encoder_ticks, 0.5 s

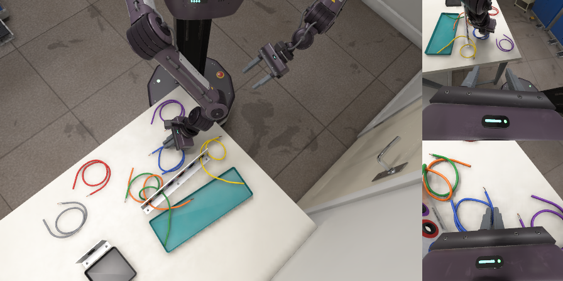R joints 104 -2 -142 79 -74 12 69, 514 -188 25, 6 -56 -82, -100 -10 0, 5. L joints 83 92 -92 141 -36 14 -110, 369 125 187, 25 -75 -61, -95 -32 0, 60. Torso joints 698. Camera 894 -195 1136, -31 14 -94, 17 98 9
3226,2023,433,2950,1203,2187,2837,5,2993,3097,1005,3650,1640,2205,794,60,698

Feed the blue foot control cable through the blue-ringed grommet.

3370,2060,444,3152,1246,2104,2746,0,2995,3098,1007,3651,1639,2207,796,60,697
